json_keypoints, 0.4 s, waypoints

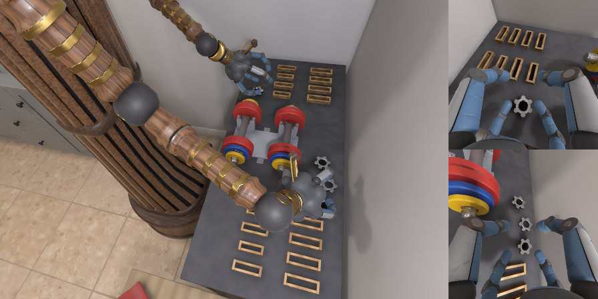R 703 -196 900, 39 59 -70, 80 -60 -6, 84, tips 0 -52 179, 52 0 178, 0 52 179, -52 0 179. L 461 274 876, 72 20 -67, 65 -55 53, 84, tips 0 52 179, 51 0 179, 0 -52 179, -52 0 179. Base. Camera 583 -547 1621, -21 50 -84, 96 26 -9
{"right": {"points": [655.6, -267.3, 984.7, 661.2, -164.9, 903.5, 744.0, -227.4, 897.0], "thumb": [0.0, -51.7, 178.7], "index": [51.7, 0.5, 178.5], "middle": [-0.4, 51.8, 179.0], "ring": [-51.7, 0.1, 178.8]}, "left": {"points": [374.6, 250.5, 955.9, 494.2, 246.0, 903.2, 427.0, 302.9, 848.1], "thumb": [0.0, 51.7, 179.2], "index": [51.1, 0.3, 178.7], "middle": [0.2, -51.8, 178.6], "ring": [-51.6, -0.2, 178.6]}, "base": [0.0, 0.0, 0.000]}

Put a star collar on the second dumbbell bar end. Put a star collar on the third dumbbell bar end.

{"right": {"points": [703.1, -277.2, 947.0, 736.7, -158.2, 904.6, 778.6, -234.9, 848.9], "thumb": [0.0, -51.4, 178.8], "index": [52.0, 0.4, 178.6], "middle": [-0.4, 51.7, 179.1], "ring": [-50.7, 0.1, 178.9]}, "left": {"points": [374.7, 250.4, 955.8, 494.4, 245.7, 903.3, 426.8, 302.9, 847.9], "thumb": [0.0, 51.7, 179.7], "index": [51.5, 0.3, 178.7], "middle": [0.2, -52.2, 178.7], "ring": [-51.3, -0.2, 178.7]}, "base": [0.3, 0.0, 0.000]}
